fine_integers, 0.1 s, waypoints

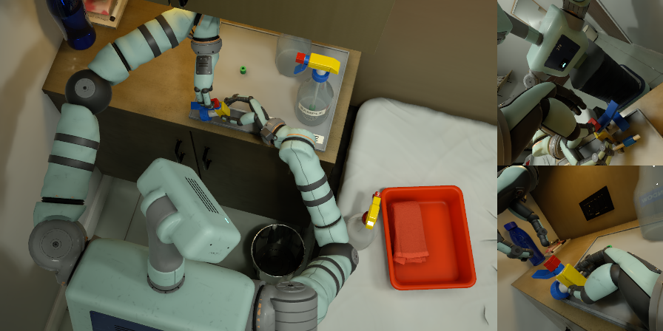R 572 16 828, -20 94 -29, 98 20 -3, 18, tips 12 27 103, 20 57 105, 4 58 103. L 568 52 907, -5 -16 -99, 98 17 -8, 26, tips 12 -20 104, 18 -59 105, 3 -58 105. Base. Camera 0 -189 2150, 33 8 -94, 26 -97 0
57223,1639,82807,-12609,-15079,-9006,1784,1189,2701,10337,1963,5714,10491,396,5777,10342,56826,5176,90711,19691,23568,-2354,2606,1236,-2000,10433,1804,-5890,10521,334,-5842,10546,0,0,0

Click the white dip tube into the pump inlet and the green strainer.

57292,1677,82668,-12679,-15154,-8964,264,1480,5541,9004,1810,4297,10099,409,4281,9748,56588,4956,89660,17340,23928,-2886,2605,1235,-1986,10435,1809,-5901,10520,337,-5882,10572,-3,-37,-4
